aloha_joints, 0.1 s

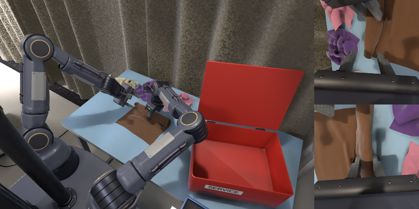R joints 15 67 52 79 -58 64 -36, 544 -18 28, -1 29 -96, 99 -10 -4, 26. L joints -14 33 -2 114 -77 10 -17, 527 84 82, 53 -22 -82, -82 8 -56, 52. Torso joints 516. Base. Camera -66 -451 868, 59 38 -72, 54 -84 0
[-0.253, 0.579, -0.033, 1.985, -1.345, 0.177, -0.301, 0.47, 0.262, 1.169, 0.913, 1.384, -1.013, 1.123, -0.624, 0.24, 0.516, 0.000, 0.000, 0.000]

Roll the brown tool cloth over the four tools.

[-0.079, 0.593, 0.181, 1.920, -1.048, 0.330, -0.642, 0.47, 0.267, 1.143, 0.887, 1.457, -1.079, 1.040, -0.573, 0.21, 0.517, 0.000, 0.000, 0.000]
